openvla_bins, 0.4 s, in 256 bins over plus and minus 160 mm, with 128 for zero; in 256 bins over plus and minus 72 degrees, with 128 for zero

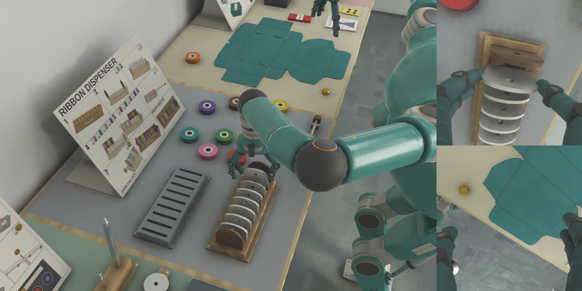R 372 -426 1572, 1 73 68, -29 -65 70, 126, tips 0 -75 146, 12 74 147, -12 74 147. L 99 76 1226, 7 74 67, 97 10 -21, 71, tips 0 42 146, 12 -39 147, -12 -53 146. Base. Camera 1750, -1 -73 -68

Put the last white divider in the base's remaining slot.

128 128 128 128 128 128 255 128 128 128 128 128 128 128 128 128 127 131 131 128 127 129 113 128 128 128 128 128 128 128 128 128 128 128 128
